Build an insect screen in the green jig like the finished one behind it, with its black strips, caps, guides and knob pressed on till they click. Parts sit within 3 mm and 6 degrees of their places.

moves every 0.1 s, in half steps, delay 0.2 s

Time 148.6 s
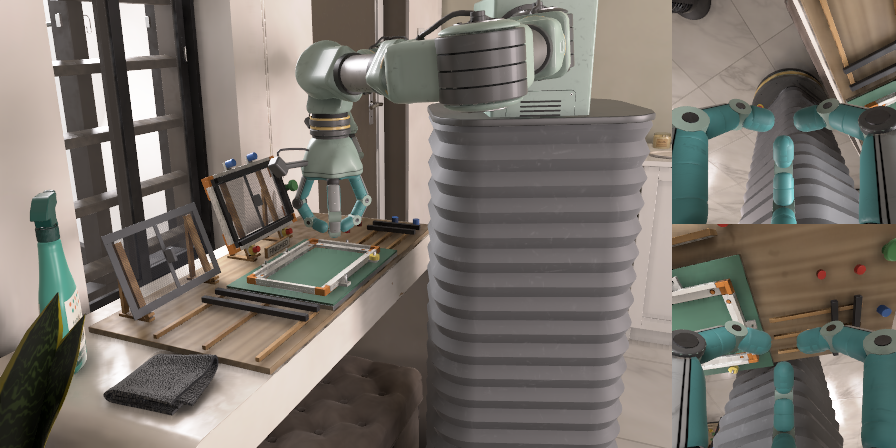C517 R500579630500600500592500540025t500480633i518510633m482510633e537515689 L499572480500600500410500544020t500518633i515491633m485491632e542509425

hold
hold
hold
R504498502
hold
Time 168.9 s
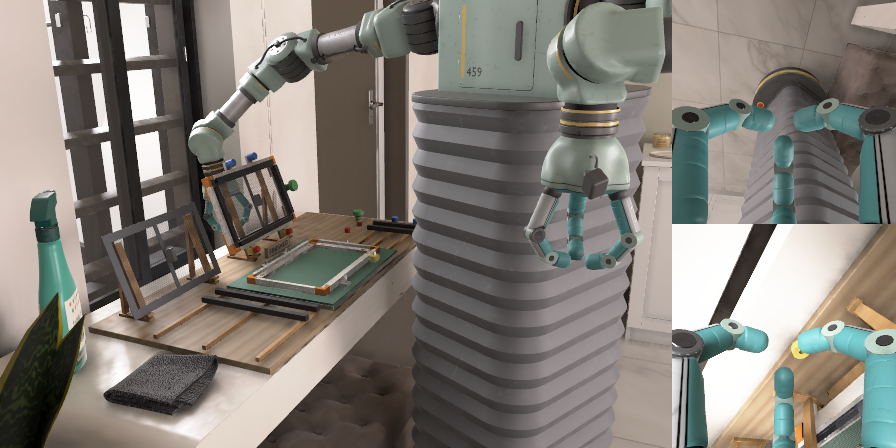C517 R432617628519598499591482462030t500478633i519511633m478513633e474512632 L569566420500600500404500473020t500518633i515491633m485491632e639502407

R528510479494506494500t500501499i496498498m506497498
R524508484t500499501i503502502m501499501
R518504490498502496500t500501500i499500500m501499500
Rt500499501i503502501m500500501
Ri502501501
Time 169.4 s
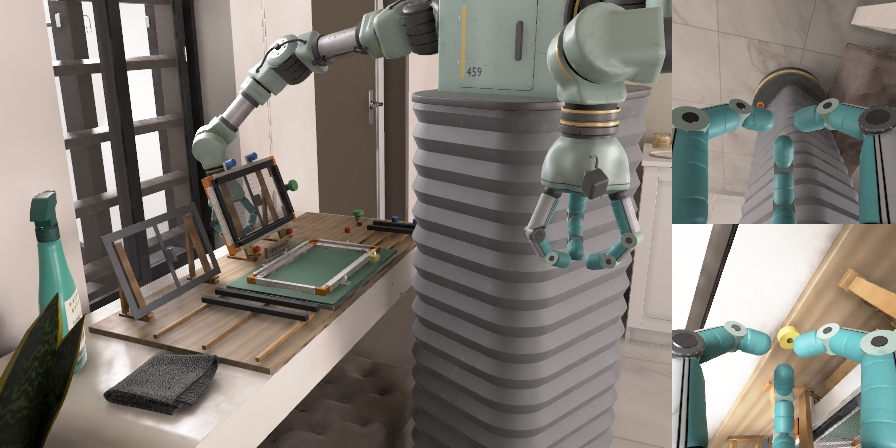C517 R437620622523597494588476458024t500479632i516509632m481511632e474513632 L569566420500600500404500473020t500518633i515491633m485491632e639502407

hold
hold
R504500500
R504504500
R506508500
R506510500
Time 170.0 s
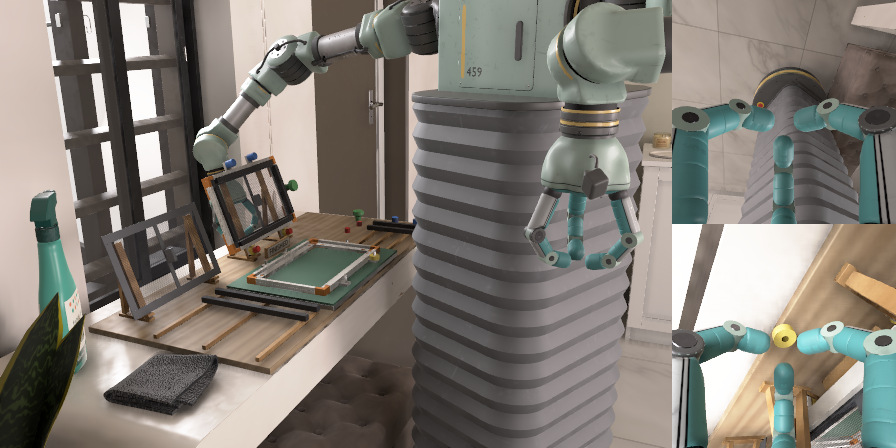C517 R438620622524597494587475458026t500479632i518510633m482511632e474514632 L569566420500600500404500473020t500518633i515491633m485491632e639502407

R506512500
R506512498
R506512498
R506512498
R506510500
